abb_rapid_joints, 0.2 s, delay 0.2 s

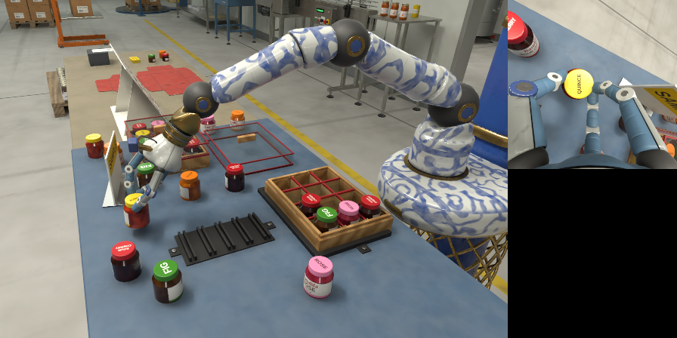R joints 15 57 5 58 -1 27 83, 811 -149 88, 61 -7 -79, -11 -99 1, 25, tips 0 -49 146, 6 4 145, -5 4 146. Torso joints 515. Base. Camera 882 579 545, -38 -78 -49, -90 43 2
MoveAbsJ [14.8,57.0,5.3,57.7,-0.8,27.4,83.1], vmax, fine, tool0;
g_MoveTo 25.2;
Set_thumb [0.0,-48.8,146.4];
Set_index [5.8,3.6,145.4];
Set_middle [-4.9,3.7,145.5];
Set_torso [515.3];
Set_base [0.0,0.0,0.0];

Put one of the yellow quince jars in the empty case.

MoveAbsJ [41.8,51.7,36.2,74.0,0.4,34.0,39.3], vmax, fine, tool0;
g_MoveTo 24.7;
Set_thumb [0.0,-29.9,143.2];
Set_index [-13.8,-8.3,130.6];
Set_middle [13.6,-8.2,131.1];
Set_base [-0.1,-0.2,0.0];
